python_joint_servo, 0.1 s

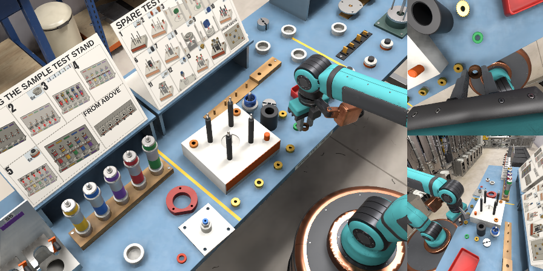R joints 15 -27 129 0 77 -161, 367 -79 93, 0 0 -100, -55 -83 -1, 27. Camera 134 782 1216, 35 -49 -80, -86 -50 -7
arm.servo_j([0.257, -0.473, 2.260, 0.006, 1.351, -2.814])
arm.gripper.move(0.027)

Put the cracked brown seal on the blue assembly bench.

arm.servo_j([0.267, -0.461, 2.352, -0.001, 1.248, -2.815])
arm.gripper.move(0.000)
